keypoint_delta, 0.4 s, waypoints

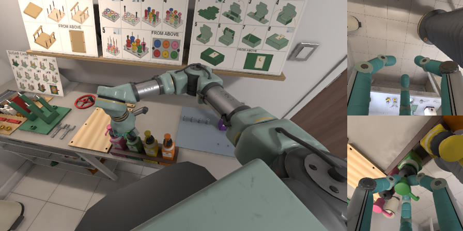R -197 489 313, -8 98 16, 2 16 -99, 13, tips 0 -17 144, 11 5 141, -10 9 143. L -488 109 -36, 0 100 0, 88 0 47, 40, tips 0 28 146, 24 -14 146, -24 -14 146. Head -25 50. Camera 693, 0 77 64, 100 0 0

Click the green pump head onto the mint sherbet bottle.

R500509499504502489502498514t500509496i490495495m510493494 L500500501503500502496500496t500500500i500500500m500500500
